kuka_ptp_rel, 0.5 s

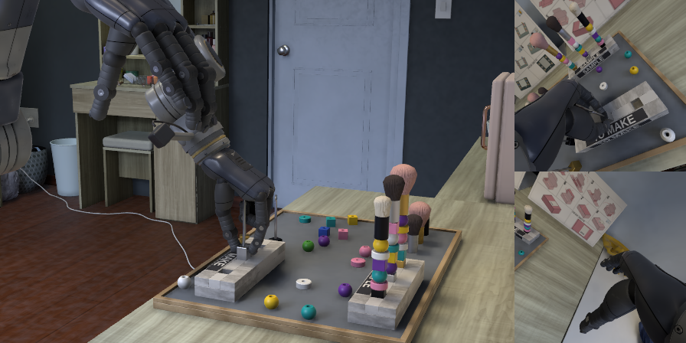R joints 0 28 12 119 2 -111 -12, 460 -245 1098, 0 0 -100, 100 0 0, 96, tips 15 -12 123, 21 106 124, 4 106 125, -13 107 122, -28 104 102. L joints 50 38 -115 100 -2 -71 76, 418 80 860, 0 0 -100, -100 -4 0, 3, tips 15 -35 124, 16 -60 125, 6 -45 63, -10 -43 56, -22 -41 51. Torso joints 698. Base. Camera 822 -856 1198, -37 90 -22, 92 38 1

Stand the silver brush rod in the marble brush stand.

L: PTP_REL {A1 0.28, A2 -0.17, A3 -0.47, A4 -0.51, A5 -0.35, A6 0.58, A7 0.24}
L: GRIP(0.0)
